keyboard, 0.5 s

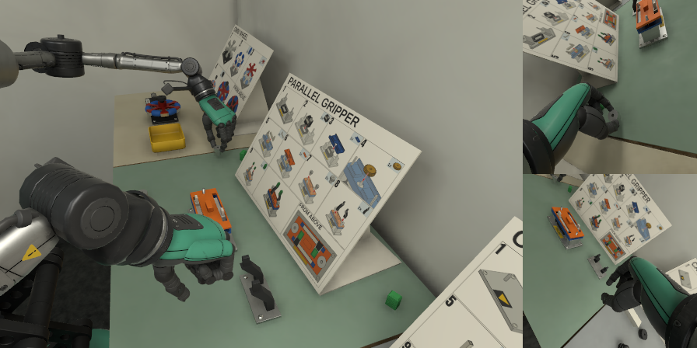R -81 360 295, 0 100 0, 66 1 75, 7, tips 15 31 124, 15 63 125, 7 44 74, -10 40 66, -21 39 60. L -115 479 875, 0 100 0, -76 0 65, 9, tips 15 -29 124, 16 -63 125, 7 -43 70, -10 -40 61, -21 -40 55. Base. Camera 1342, 1 55 84, 100 -2 0

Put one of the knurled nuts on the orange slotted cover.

R> x1 L> a2 r52 s97 q6 x9 middle 0 0 -4 ring 0 -1 -4 little -1 -1 -3
